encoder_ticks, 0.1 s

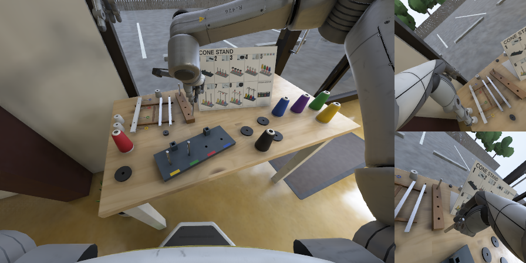R joints 113 38 -92 100 -106 82 -76, 594 10 155, 6 -1 -100, 96 -28 6, 0, tips 17 42 134, 26 56 135, 7 58 136, -11 47 60. L joints 105 70 -57 113 88 -102 75, 596 226 411, 0 -1 -100, -98 -18 0, 104, tips 9 10 133, 25 -112 135, 6 -113 135, -11 -113 131. Torso joints 578. Base. Camera 134 0 475, 67 -1 -75, -2 -100 0
3336,2475,1005,3183,848,2984,1187,0,17,42,134,26,56,135,7,58,136,-11,47,60,3237,2845,1400,3330,3045,884,2901,104,9,10,133,25,-112,135,6,-113,135,-11,-113,131,578,0,0,2048

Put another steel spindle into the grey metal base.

3359,2479,1007,3264,893,3070,1327,0,18,53,130,24,52,133,6,51,133,-11,47,60,3237,2845,1400,3330,3045,884,2901,104,9,10,133,25,-112,135,6,-113,135,-11,-113,131,578,0,0,2048
